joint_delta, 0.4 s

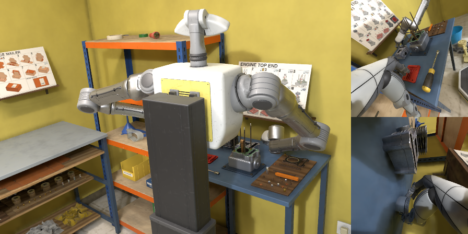R joints 46 24 -78 69 -15 -23 25, 737 -3 33, 72 -14 -68, 25 97 6, 44, tips 13 19 134, 26 77 135, 7 81 135, -11 44 64. L joints -30 75 -14 141 44 -37 7, 338 356 119, 0 0 -100, -75 67 0, 104, tips 9 10 133, 25 -112 135, 6 -113 135, -11 -113 131. Torso joints 881. Base. Camera -943 -703 817, 73 61 -31, 62 -78 -8

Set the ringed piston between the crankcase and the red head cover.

R497534490572509461498485t502524495i498487497m500488497r500501497 L499500500501499499500500t500500500i500500500m500500500 B500500500
